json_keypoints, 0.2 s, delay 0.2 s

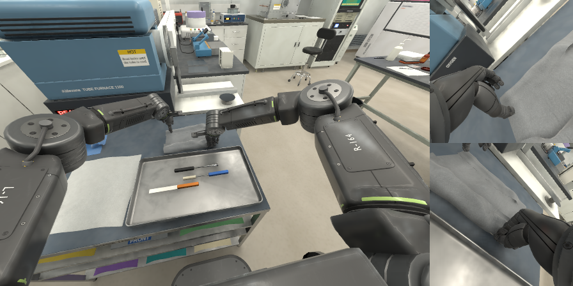R 587 -80 15, -14 0 -99, 99 0 -14, 0, tips 11 40 103, 18 40 105, 2 39 106, -10 38 102, -24 40 92. L 715 92 50, 0 0 -100, -100 1 0, 50, tips 13 -8 105, 18 -70 105, 3 -71 105, -11 -71 102, -23 -72 92. Base. Camera 134 -15 507, 68 -13 -72, -19 -98 0
{"right": {"points": [603.6, -79.5, 133.7, 577.2, -79.6, 16.2, 597.0, -79.7, 13.5], "thumb": [10.7, 40.5, 102.7], "index": [17.5, 39.6, 104.6], "middle": [2.0, 38.9, 105.5], "ring": [-10.3, 38.4, 102.2], "little": [-23.5, 40.1, 92.0]}, "left": {"points": [715.1, 92.3, 170.3, 680.3, 92.3, 50.3, 750.1, 91.7, 50.3], "thumb": [12.5, -8.1, 104.6], "index": [17.5, -70.5, 105.1], "middle": [3.5, -70.5, 105.4], "ring": [-10.8, -71.5, 102.4], "little": [-22.8, -72.4, 91.8]}, "base": [0.0, 0.0, 0.000]}

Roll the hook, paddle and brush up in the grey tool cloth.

{"right": {"points": [604.1, -91.9, 163.5, 566.0, -91.9, 47.6, 609.2, -92.0, 41.6], "thumb": [12.5, 22.5, 104.8], "index": [17.5, 55.3, 106.2], "middle": [2.6, 54.2, 105.9], "ring": [-10.8, 55.8, 102.6], "little": [-23.5, 57.3, 92.0]}, "left": {"points": [714.9, 92.1, 170.5, 679.9, 92.0, 50.4, 750.2, 91.4, 50.5], "thumb": [12.6, -7.8, 104.6], "index": [17.5, -70.6, 105.1], "middle": [3.5, -70.4, 105.4], "ring": [-10.8, -71.3, 102.4], "little": [-22.9, -72.7, 91.9]}, "base": [0.1, 0.0, 0.000]}
